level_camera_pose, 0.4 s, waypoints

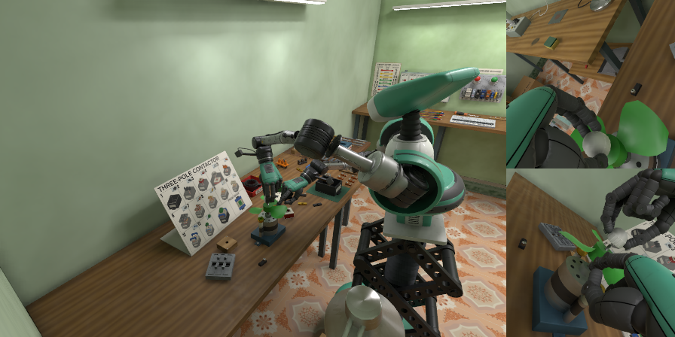R 119 671 981, -37 91 -19, -80 -42 -44, 0, tips 33 78 94, 29 110 121, 5 40 64, -10 37 59, -22 37 54. L 35 590 929, 0 100 0, -28 0 96, 24, tips 15 -27 124, 23 -66 125, 7 -67 125, -10 -42 56, -22 -42 51. Base. Camera 1578, -2 44 90, 100 4 0
R530668495463591481420458456000t500500500i500500500m500500500r500500500l500500500 L509648482500600500472500596024t500500500i500500500m500500500r500500500l500500500 B500500500

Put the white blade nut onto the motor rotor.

Rt500501499 L509650482500600500472500596010t500491498i499505499m500505498
